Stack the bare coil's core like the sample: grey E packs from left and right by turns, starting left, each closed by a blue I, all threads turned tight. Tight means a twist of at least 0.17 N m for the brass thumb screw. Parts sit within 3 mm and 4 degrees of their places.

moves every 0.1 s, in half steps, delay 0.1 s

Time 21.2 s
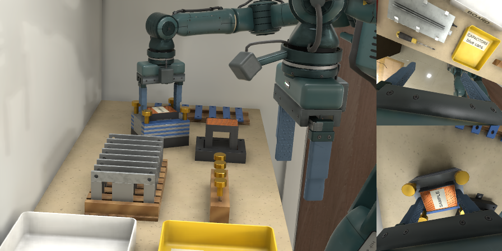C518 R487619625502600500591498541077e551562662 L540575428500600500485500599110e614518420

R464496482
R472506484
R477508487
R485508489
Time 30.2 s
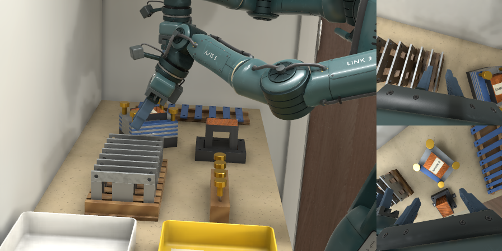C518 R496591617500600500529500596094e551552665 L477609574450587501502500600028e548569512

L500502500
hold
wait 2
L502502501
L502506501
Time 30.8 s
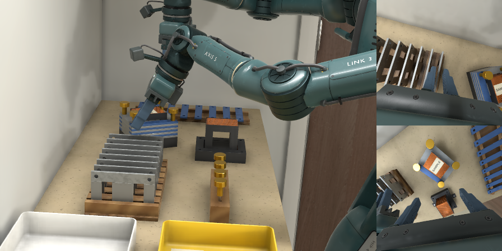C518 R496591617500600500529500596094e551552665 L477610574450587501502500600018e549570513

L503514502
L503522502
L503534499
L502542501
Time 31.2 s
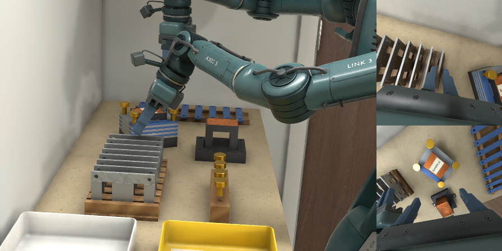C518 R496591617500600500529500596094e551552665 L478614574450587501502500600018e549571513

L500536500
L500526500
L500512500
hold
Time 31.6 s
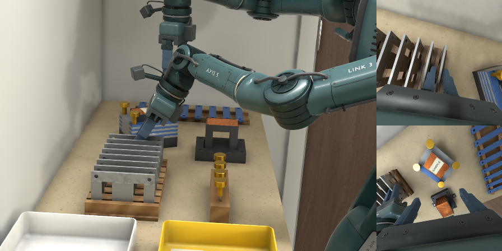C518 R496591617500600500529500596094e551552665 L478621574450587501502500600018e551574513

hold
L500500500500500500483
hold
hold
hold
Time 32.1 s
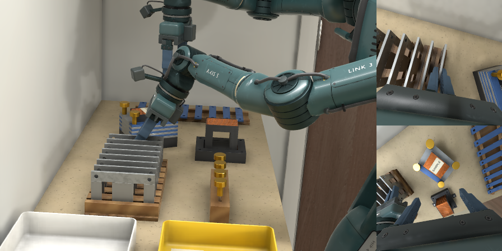C518 R496591617500600500529500596094e551552665 L478621574450587501502500600005e551574514

hold
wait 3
L500490500
R501500498500500500503 L500478500502500501500
R502498492 L504458498507502499500
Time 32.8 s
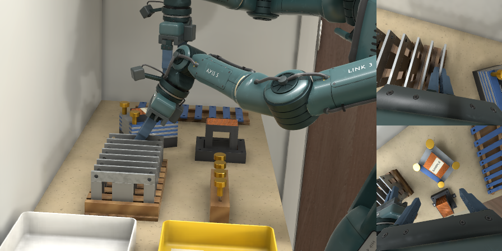C518 R496591617500600500529500596094e551552665 L478620574450587501502500600005e551574513

R502496480 L509444496514502499500e486492460
R503494463 L516436493528504495500
R504494447 L523438488541506493500
R506492432 L531448481551506492500
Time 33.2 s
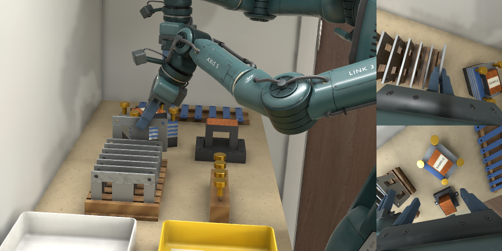C518 R496590610500600500529500596097e548553662 L481607573453586520505480598005e549575501

R509490420500502500500 L538458478558506491500
R511490416e458492453 L543470474560508492500
R509490415e459478454 L546480468560508492500
R508490417e461482451 L549488466560508491500
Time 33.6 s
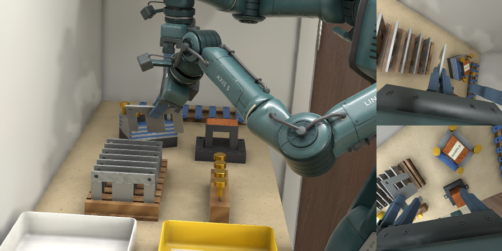C518 R498589595500600500529500596097e541553655 L489600568460575553507445583005e554585487

R510490418e463486447 L550492464560508491500
R509490415500502500500e464478443 L551494462560508491500
R509490415e466482439 L552492461560508491500
R509490415e469488437 L550490460559508490500
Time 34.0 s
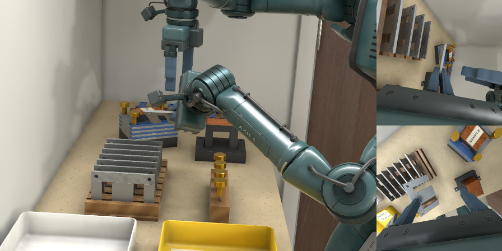C518 R500586574500600501530500595097e531548640 L501598559469542585506411546005e575602471

R509492420 L549490459558506491500
R507500431500500500500 L544490463553506491500
R506510444 L539490467548506493500
R503518463 L527492476534504496500
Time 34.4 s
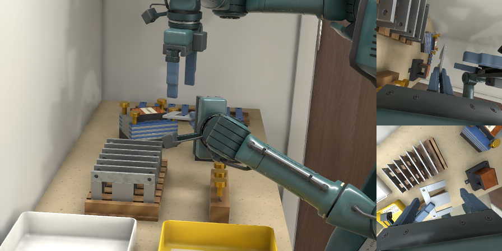C518 R501586560500600501530499595097e527547630 L510596551475512596502401513005e589609469

R502522480 L517496487520502497500
R502520492 L507496495510502499500
R501514498
L502498501
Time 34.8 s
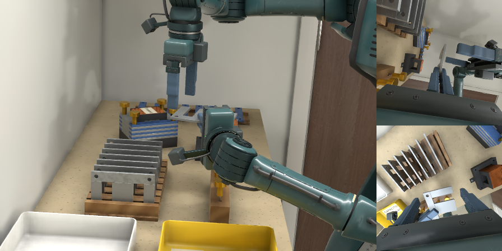C518 R502590556500600501530499595097e526549626 L513595548476499597500400499005e595612470

R500502500500502500500
hold
R500500500500500500500
hold
R498502499500498500500
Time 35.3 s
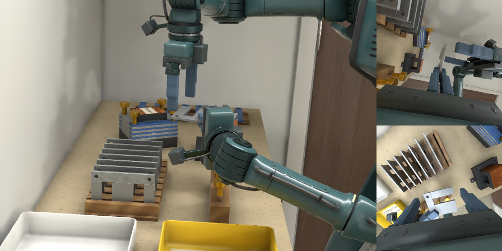C518 R502590556500600501531499595097e526549626 L513595548476499597500400499005e595612470

R498508496500496500500
R498518496500494500500
R498524499
R498520499500498500500
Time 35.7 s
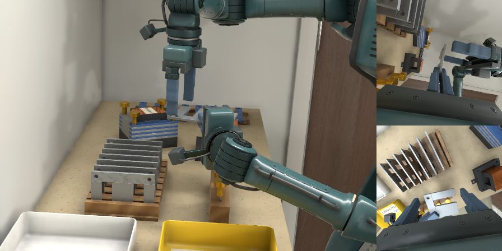C518 R501593556500600501528499596097e526550625 L513595548476499597500400499005e595612470

R500512500
R500506500
hold
hold
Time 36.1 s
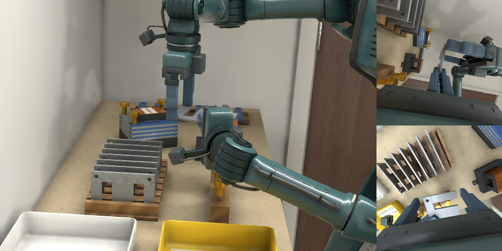C518 R501595556500600501527499596097e526552625 L513595548476499597500400499005e595612470

R500500500500500500471
hold
hold
hold
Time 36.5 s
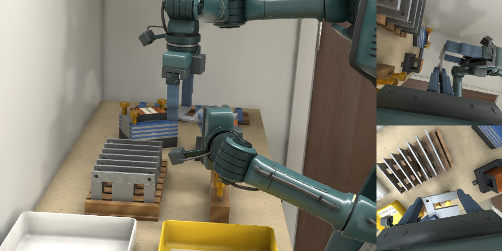C518 R501595556500600501527499596080e526552625 L513595548476499597500400499005e595612470

hold
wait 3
L500500500501500498512
hold
hold
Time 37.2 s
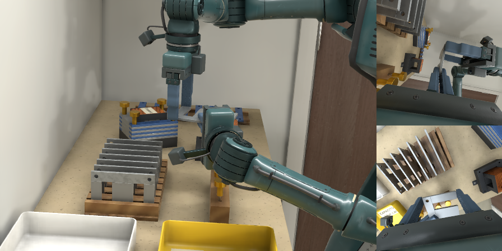C518 R501595556500600501527499596080e526552625 L513595548476499597500400499005e595612470

hold
hold
hold
L502500501500500500483
hold
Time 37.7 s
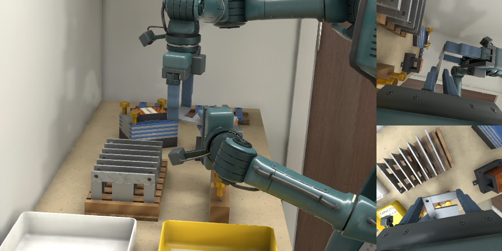C518 R501596556500600501527499596080e526552625 L513595548476499597500400499017e595612470

hold
hold
R500498500502500501500 L500498500500500500500
hold
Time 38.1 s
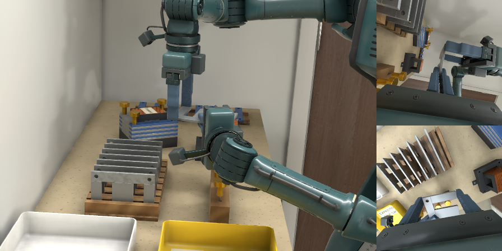C518 R501595556501600501527499596080e526552625 L513595548476499597500400499005e596612470

L500500500
R500500500
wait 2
R500500500500500500510
R500500500500500500506
hold
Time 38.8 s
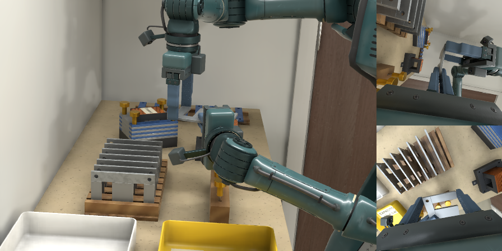C518 R501595556500600501527499596080e526552625 L513595548476499597500400499005e596612471

hold
R500498500
R500496500
hold
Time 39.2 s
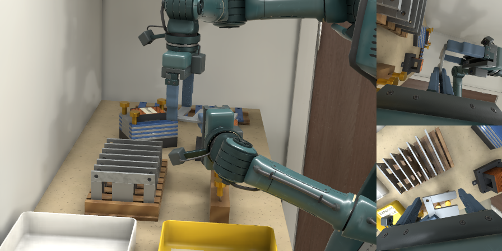C518 R501595556500600501527499596086e526552625 L513595548476500597500400499005e595612470

R503498499
R503500499
R502502501500498500500
hold
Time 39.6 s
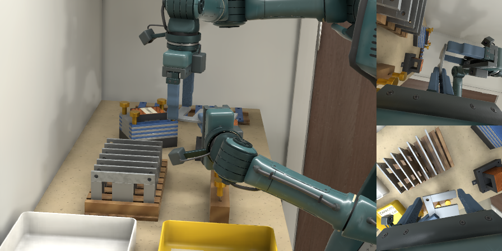C518 R501595556500600501527499596086e526551625 L513595548476499597500400499005e595612470

R500502500
R500502500500500500482
hold
R500500500
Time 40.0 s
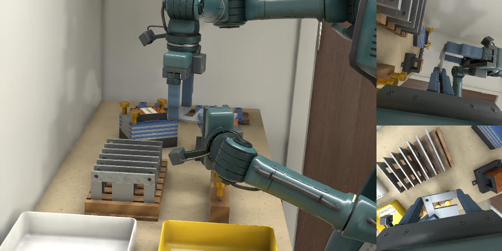C518 R501595556500600501526499596080e526552625 L513595548476499597500400499005e595612470

hold
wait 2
L500498500502500501512
hold
L500500500500500500500
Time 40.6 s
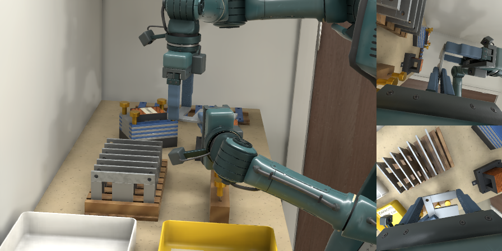C518 R501595556500600501526499596080e526552625 L513595548476499597500400499012e595612470

hold
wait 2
L500500500500500500483
hold
hold
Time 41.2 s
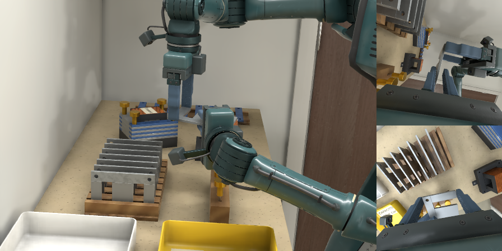C518 R501595556500600501526499596080e526552625 L513595548476499597500400499017e595612471

hold
hold
hold
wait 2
R500500500502500501510
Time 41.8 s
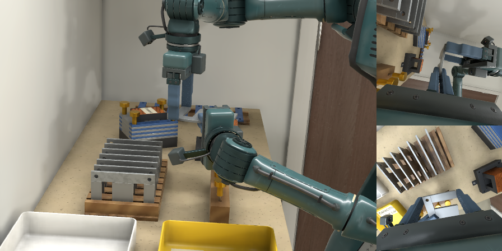C518 R501595556501600501526499596080e526552625 L513595548477499597500400499005e595612470

hold
R500500500500500500500
hold
R502496501
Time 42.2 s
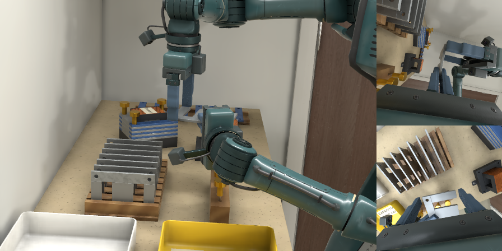C518 R501595556500600502526498596090e526552625 L513595548476499597500400499005e595612470

R502490501
R501480498500496500500
R503470499500490500500
R506468497500474500500
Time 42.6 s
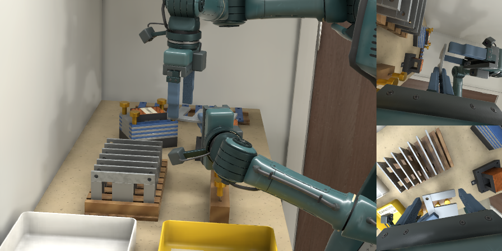C518 R501593556500600502525498597090e526551625 L513595548476500597500400500005e595612470

R512476495500452500500
R520486493501432498500e498486499
R524494490499416497500
R524498490498408499500
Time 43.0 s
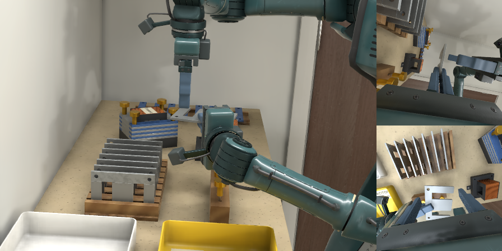C518 R504588555500600502493498600090e526548624 L513595548476499597500400499005e595612470

R526500491498406499500
R526502491500406500460
R526502491500408500500
R523504492498418499500
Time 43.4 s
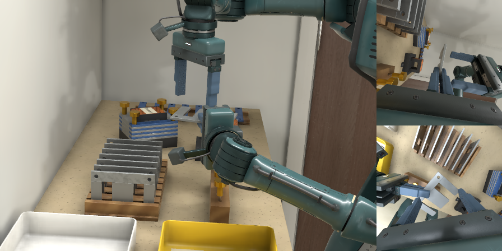C518 R510588553500600501425499566081e526548624 L513595548476500597500400499005e595612470

R518508492499434497500e499498497
R512512495501456498500
R506510497500478500500
R503508499
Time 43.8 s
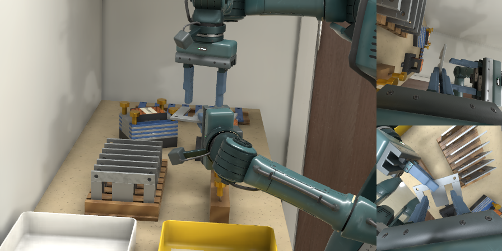C518 R513589551500600501405500531050e526548624 L513595548476500597500400499005e595612470

hold
hold
hold
R500506500500500500500
R498512499
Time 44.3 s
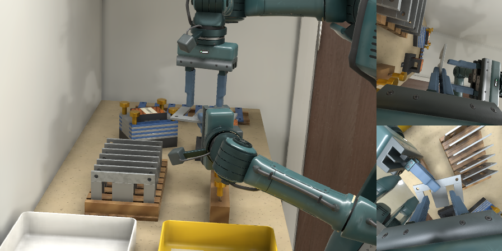C518 R513590551500600501404500528050e526549624 L513595548476499597500400499005e595612470

R498520499500498500500
R500524500
R500520500
R500510500
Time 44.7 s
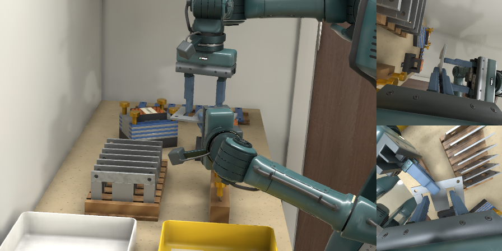C518 R513594551500600501404500527050e526551624 L513595548476499597500400499005e595612470

hold
hold
R500500500500500500478
hold
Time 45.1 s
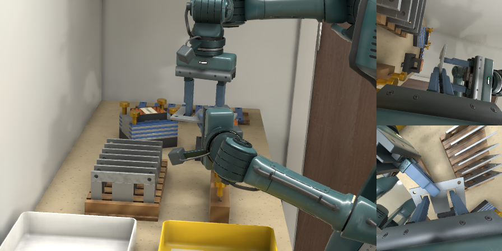C518 R513596551500600501404500527050e526551624 L513595548476499597500400499005e595612470

hold
hold
hold
hold
L502498501502500501512
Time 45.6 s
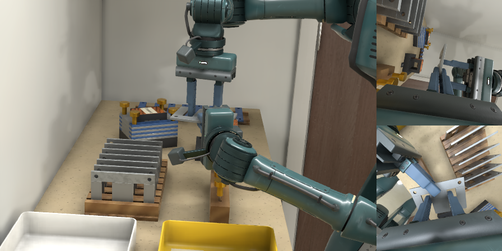C518 R513596551501600501404500527040e526551624 L513595548476500597500400499005e595612470

hold
L501500498500500500500
hold
hold
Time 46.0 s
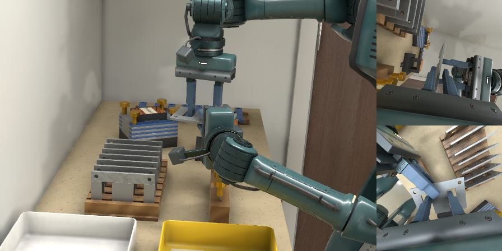C518 R513596551500600501404500527040e526551624 L513595548476499597500400499017e595613470

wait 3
R502498505 L502500492
R503498511 L505500482
R508504523500498500500 L503500470495500502500
R513510535500496500500 L497502461486498501500
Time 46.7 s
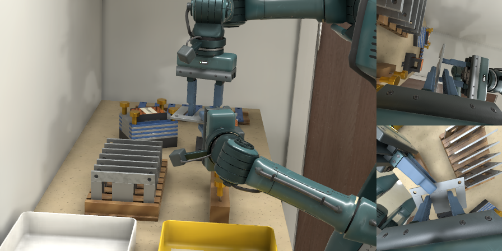C518 R513596553500600501404500527040e526551625 L514595546476500597500400500017e596612469

R518526549500492500500 L483502465470496504500
R525542562500488500500 L470502476457496508500
R529560571498482499500 L455502491442494509500
R531574575498480499500 L443504500433492508500
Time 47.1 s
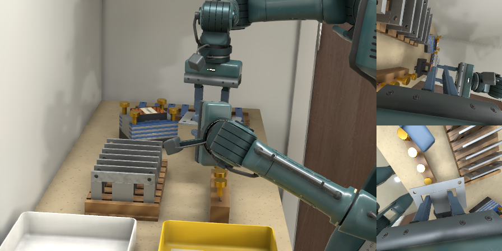C518 R519605566500600500402500518040e532556640 L508596539472529592505405531017e587604459

R531582571500480500500 L437506501430490511500
R528582560500482500500 L436512499429490512500
R520568541500486500500 L440520496430490511500
R514556528500492500500e519508522 L440524496430490511500
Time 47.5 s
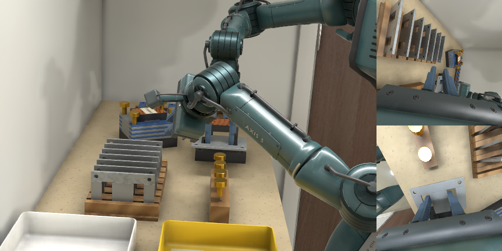C518 R524621578500600500400500506040e540561650 L496598540464564568508429570017e573594458

R506538515500496500500e508504509 L441528494429490512500
R502522505 L442530493430490511500
L448526494437492510500
R500500500 L457520494445492508500
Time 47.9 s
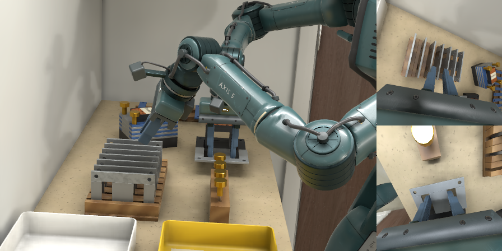C518 R525629581500600500400500503040e543563653 L482605538453586520505479598017e554579472

L471514495462494506500
L483508497476498505500
L492504498
L497500501497500501500
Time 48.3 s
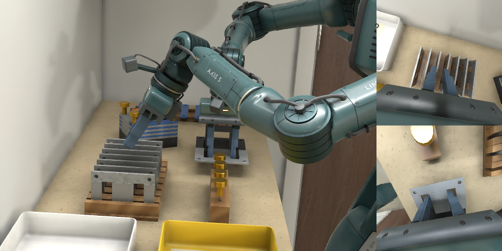C518 R525628581500600500400500503040e543563653 L477607538450586502503500600017e550575478

L500500500
hold
hold
hold
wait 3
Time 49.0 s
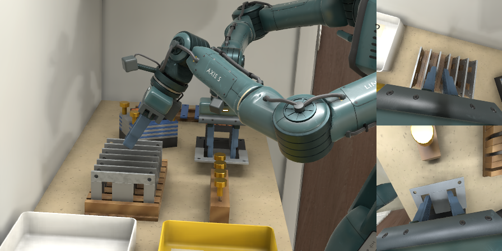C518 R525628581500600500400500503040e543563653 L477607538450586501503500600017e550575479

R500500504
R501502510
R501504519
R501506526
R501504531
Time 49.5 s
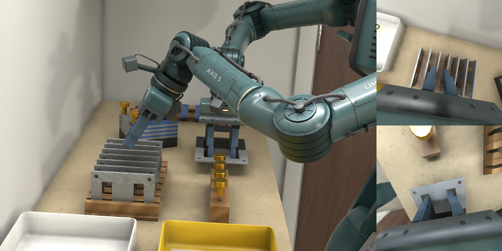C518 R525629584500600500400500503040e545563656 L477607538450586501503500600017e550575478

R501502531
R500500532
R501500535
R501498535
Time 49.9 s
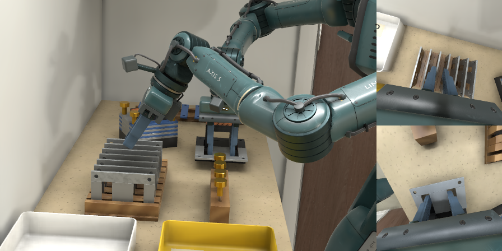C518 R525630590500600500400500503040e548562660 L477607538450586501503500600017e550575478

R500498532
R501500523
R501500514
hold
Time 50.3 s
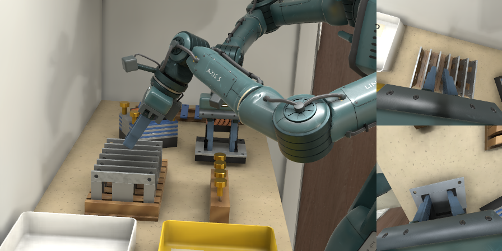C518 R525630596500600499400500503040e553560665 L477607538450586501503500600017e550575478

hold
hold
R500500500500500500510
R500500500500500500508
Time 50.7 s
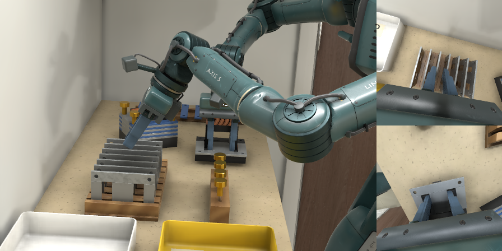C518 R525630597500600500400500503040e553560665 L477607538450586501503500600017e550575478

hold
R500500500
R500498500
R500492500
R499488497
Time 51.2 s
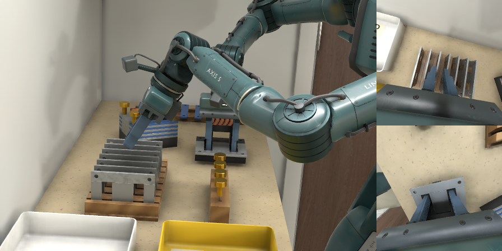C518 R525630597500600500400500503048e553560665 L477607538450586501503500600017e550575478

R499484490
R499486474
R499490453
R499500444
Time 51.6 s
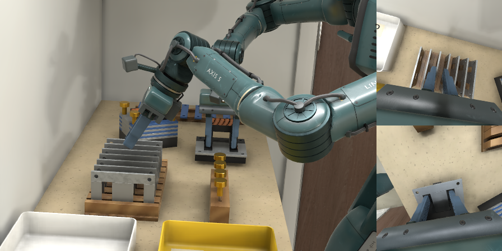C518 R525627595500600499400500503048e552559664 L477607538450586501503500600017e550575478

R498506446502500501500
R500512463
R501518487
R500516504
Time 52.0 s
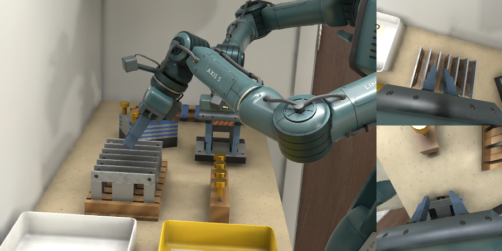C518 R525628584500600501400500503048e545564655 L477607537450586501503500600017e550575478

R501508514
R501502523
R500500528
R500500528
